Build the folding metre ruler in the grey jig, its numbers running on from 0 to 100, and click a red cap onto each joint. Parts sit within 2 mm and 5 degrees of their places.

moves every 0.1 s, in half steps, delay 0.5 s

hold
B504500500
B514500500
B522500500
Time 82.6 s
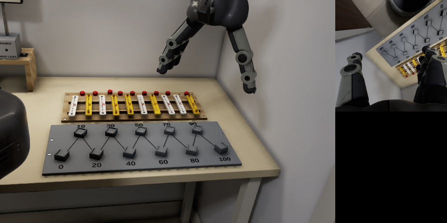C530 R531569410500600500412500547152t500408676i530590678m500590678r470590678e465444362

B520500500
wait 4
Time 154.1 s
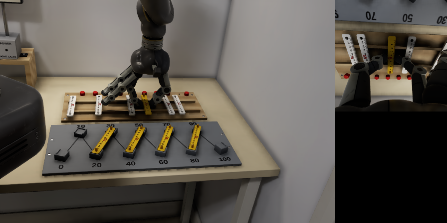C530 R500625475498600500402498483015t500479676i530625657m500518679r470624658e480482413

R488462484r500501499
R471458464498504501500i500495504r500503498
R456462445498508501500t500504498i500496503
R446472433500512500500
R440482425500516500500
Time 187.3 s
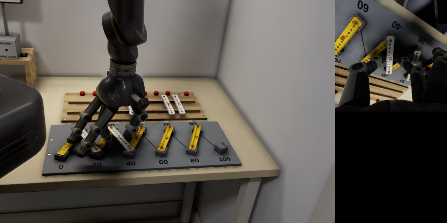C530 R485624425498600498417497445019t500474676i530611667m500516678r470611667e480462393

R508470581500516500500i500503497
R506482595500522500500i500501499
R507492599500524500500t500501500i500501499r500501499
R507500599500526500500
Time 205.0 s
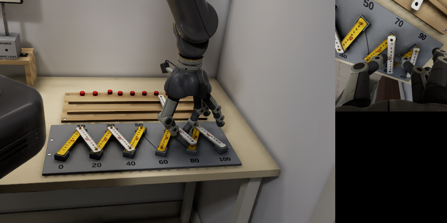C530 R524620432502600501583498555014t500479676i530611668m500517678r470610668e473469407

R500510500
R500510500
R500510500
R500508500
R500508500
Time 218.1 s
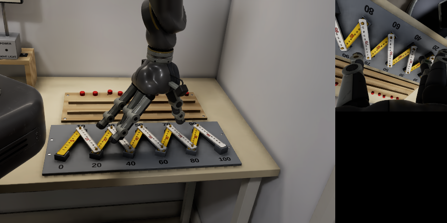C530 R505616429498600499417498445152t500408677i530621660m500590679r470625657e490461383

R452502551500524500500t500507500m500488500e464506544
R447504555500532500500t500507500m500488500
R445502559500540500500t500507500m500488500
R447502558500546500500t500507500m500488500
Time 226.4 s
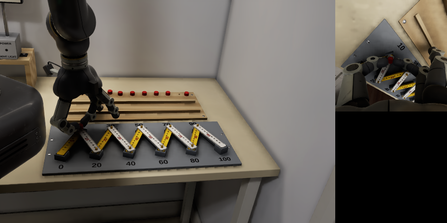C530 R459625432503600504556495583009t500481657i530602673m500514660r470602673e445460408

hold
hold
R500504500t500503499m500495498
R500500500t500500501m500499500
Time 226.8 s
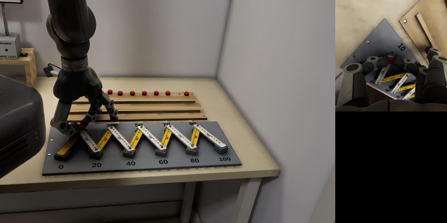C530 R459626432503600504556495583009t500482656i530597676m500514660r470596675e446461408

R500500500t500498500m500501500
R500500500t500497500m500502500
R500500500t500496500m500503500
Rt500494501i500508496m500506500r500509496
R500496500t500496501i500517490r500516492
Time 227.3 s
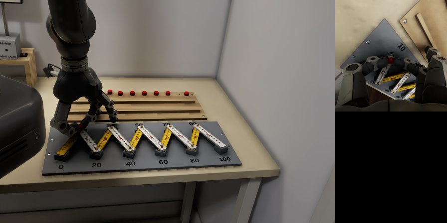C530 R459626432503600504556495583010t500482656i530595676m500515660r470595676e445461408

R500492500t500498501i500517490r500517490
R500482503i500516489r500516489
R499470511t500500501i500514490r500514490
R500468536i500510492
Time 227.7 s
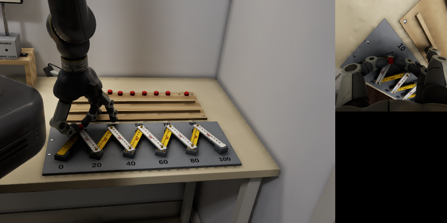C530 R459626432503600504556495583016t500478656i530596676m500518660r470595676e445461408

R500474561i500506495r500506495e451500503
R500484580
R498492591499498498500
R502496596i500501499
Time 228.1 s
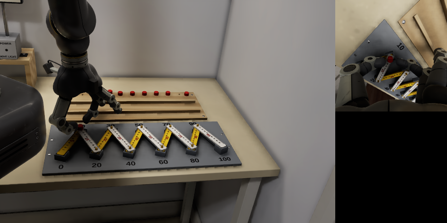C530 R459623433503600505556495583024t500475657i530616664m500522660r470616664e444459407

R500500597
R500504597
R499508595
R501510594503498500500
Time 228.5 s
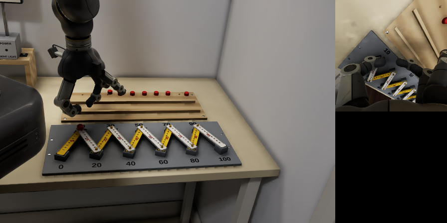C530 R458618447503600504556495583024t500475658i530624658m500522660r470624658e435459407

R500514590
R500520574
R501524556
R501524533
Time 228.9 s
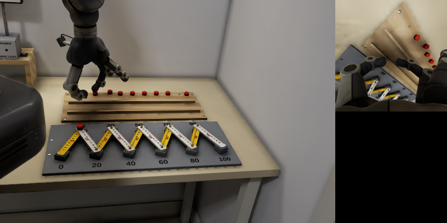C530 R459618469503600503555495583024t500475658i530624657m500522660r470624657e430467415

R501522514
R501514504
R500506500
hold
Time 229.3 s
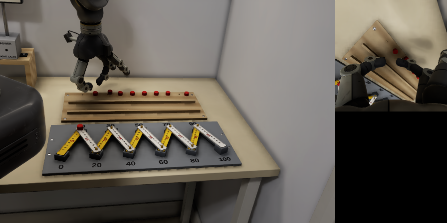C530 R458622487503600504554495584024t500475658i530625657m500522660r470624657e429478423

hold
hold
hold
R501508502
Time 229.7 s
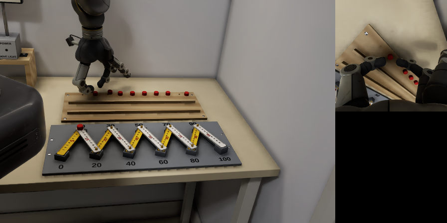C530 R459626490503600505554495584024t500475658i530625657m500522660r470624657e429483426

R501514502
R500516500
R500514500
R500514500
R500510500
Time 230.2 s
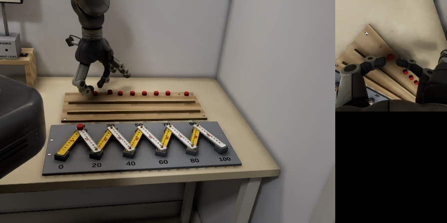C530 R459626490503600505554494584024t500475658i530625657m500522660r470624657e429483426

R500506500
hold
R500502500
hold
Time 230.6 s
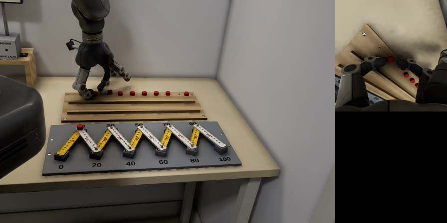C530 R459629490503600505554494584024t500475658i530625657m500522660r470624657e430485428

Rt500504500m500496500
Rm500495500
Rt500504500
Rt500503500m500495500
Rt500503500m500495500
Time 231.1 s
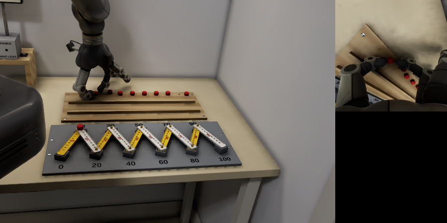C530 R459630490503600505554494584024t500476657i530625657m500522660r470624657e430486428

Rm500495500
Rt500499500m500499499
Rt500500499i500495504m500498498r500495504
Ri500493506r500493506
R500494500t500502500i500492506m500497499r500492506
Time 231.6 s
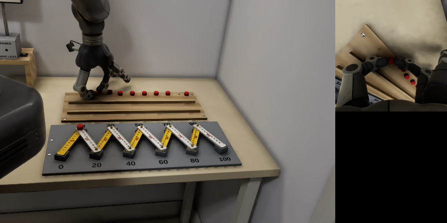C530 R459630490503600505554494584014t500479657i530625657m500517660r470624657e430486428

R500486497i500492506r500493506
R501472494i500493505r500494505
R503462488498498501500r500495504
R507460464i500497502m500497499r500499501
R513466433500496500500
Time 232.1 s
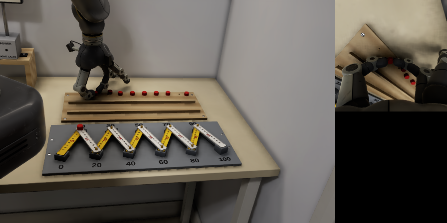C530 R459630490503600505554494584012t500480657i530621660m500515659r470621660e430486428

R516472411500494500500
R519480398499492498500r500503498
R520490394497490500500
R519494393498490501500
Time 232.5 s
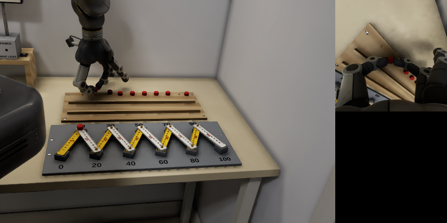C530 R459625489503600505554495584011t500480658i530612666m500515660r470613667e430482426

R519496393498490501500
R519498393497490500500
R520500394497490500500
R520502394500490500500
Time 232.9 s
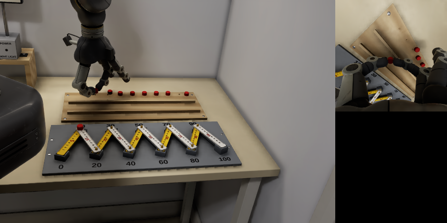C530 R463618468503600505549494587011t500480658i530611667m500515660r470615666e436466414

R519504393500490500500
R519508395498490501500
R516510411498490501500
R514512430498490501500
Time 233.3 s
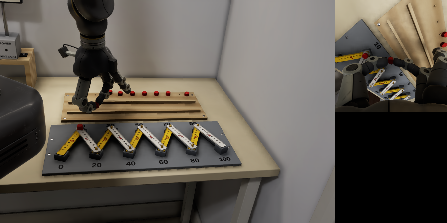C530 R466618447502600505543494590011t500480658i530611667m500515660r470615665e443459407

R509516454
R504518473497498500500
R501512489
R500506497
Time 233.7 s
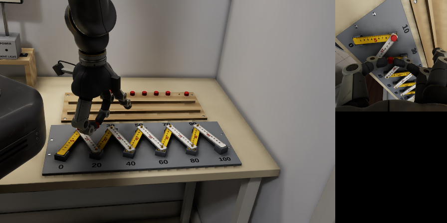C530 R471619423502600506535494593011t500480658i530611667m500515660r470615665e456454398

hold
hold
hold
R500502500t500504498i500499501m500495498
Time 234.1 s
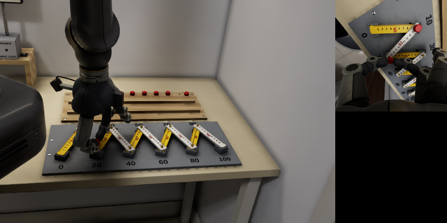C530 R473622412502600505530495595011t500480658i530611667m500515660r470615665e465456395

R499506498t500506497i500495503m500492496r500499500
R499508498501498502500i500492505m500491496r500497502
R500508500t500506497i500492505r500496503
R500506500t500506497i500492505m500491496r500499501
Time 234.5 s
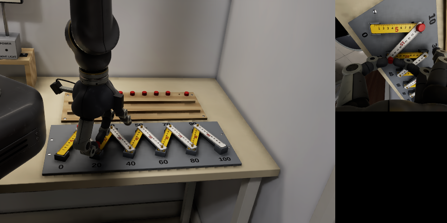C530 R473623412502600504531495595011t500480658i530611667m500515660r470615665e465456396

R498506501i500493504
R500508500r500499500
R500510500
R500510500i500498501r500498501
